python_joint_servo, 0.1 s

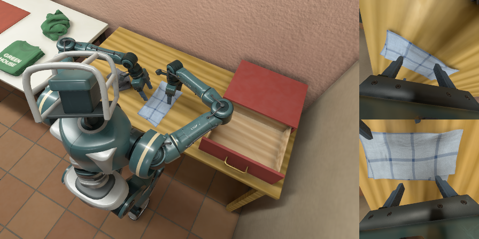R joints 101 32 -98 102 -79 84 -33, 438 -95 866, -2 4 -100, 98 21 -1, 80. L joints 93 36 -90 115 97 -68 5, 392 24 865, 1 -39 -92, 96 27 -11, 80. Torso joints 266. Base. Camera -179 -403 1801, 47 19 -86, 46 -89 6
right.servo_j([1.767, 0.561, -1.714, 1.787, -1.381, 1.466, -0.578])
right.gripper.move(0.080)
left.servo_j([1.615, 0.633, -1.571, 2.003, 1.691, -1.182, 0.085])
left.gripper.move(0.080)
torso.move(0.266)
base.move(0.000, 0.000, 0.000)

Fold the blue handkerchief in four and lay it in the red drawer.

right.servo_j([1.764, 0.583, -1.750, 1.890, -1.418, 1.388, -0.341])
right.gripper.move(0.082)
left.servo_j([1.580, 0.594, -1.590, 1.910, 1.687, -1.144, -0.203])
left.gripper.move(0.082)
